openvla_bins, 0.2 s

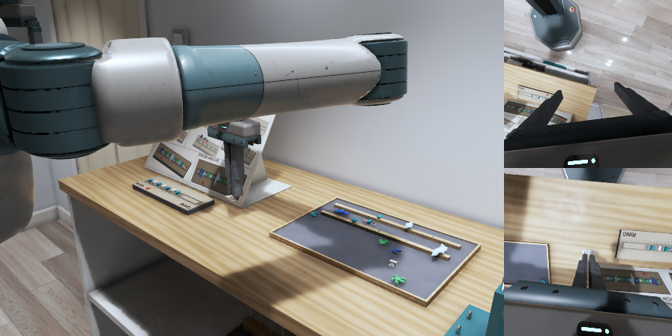R -38 50 997, 2 94 34, -67 -24 71, 5. L -554 -211 1044, 1 94 34, -94 -11 32, 128. Base. Camera 456, -1 -94 -34

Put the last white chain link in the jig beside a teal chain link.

94 123 145 129 127 128 0 128 128 128 128 128 128 255 128 128 128
